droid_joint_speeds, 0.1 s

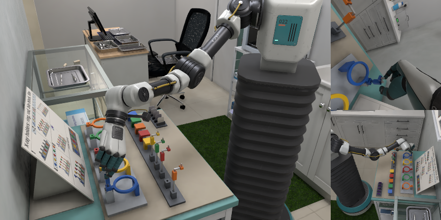R joints 46 26 51 39 -56 -70, 673 -462 140, 33 -36 -87, 78 63 3, 12, tips 15 28 125, 15 66 125, 7 43 74, -10 40 66, -21 39 60. Torso joints 448. Base. Camera 1221 -101 686, -84 -27 -48, -30 95 -1

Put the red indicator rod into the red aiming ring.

[-0.55, 0.14, 1.19, -0.08, -0.42, 0.60, 0.88, 0.000, 0.000, 0.000, 0.000, 0.000, 0.000, 0.000, 0.000, 0.000, 0.000, 0.000, 0.000, 0.000, 0.000, 0.000, 0.000, 0.000, 0.000, 0.00]
